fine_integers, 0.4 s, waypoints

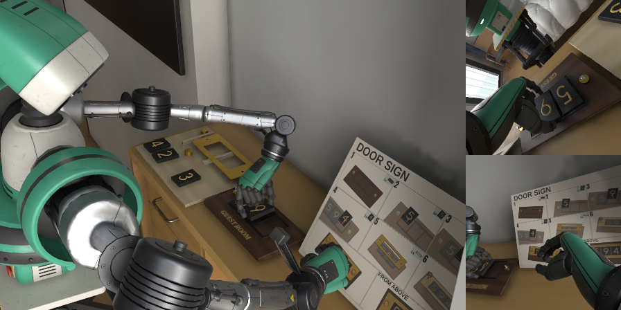R 454 -300 930, 26 76 -59, 97 -20 16, 13, tips 15 33 125, 24 61 125, 6 61 125, -10 40 66, -21 39 60. L 501 -7 851, 6 -15 -99, 100 -2 6, 44, tips 16 -7 125, 14 -86 125, 7 -45 63, -10 -43 56, -22 -42 51. Base. Camera -96 -971 1701, 41 75 -52, 86 -50 -4
45362,-29971,93047,-18435,-16325,-10820,1335,1513,3261,12488,2350,6092,12544,620,6100,12507,-993,4008,6622,-2141,3904,5977,50132,-743,85141,21427,20903,-964,4361,1599,-705,12461,1417,-8636,12520,656,-4494,6257,-1044,-4286,5564,-2200,-4187,5067,0,0,0

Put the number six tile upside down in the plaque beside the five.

45350,-29947,93055,-18439,-16328,-10820,1306,1530,3270,12489,2356,6111,12550,592,6074,12585,-998,4006,6627,-2147,3916,5979,49957,-463,85139,21440,20914,-963,2839,1599,-2605,12361,1574,-6730,12403,658,-4503,6259,-1066,-4311,5531,-2127,-4103,5125,2,-10,0
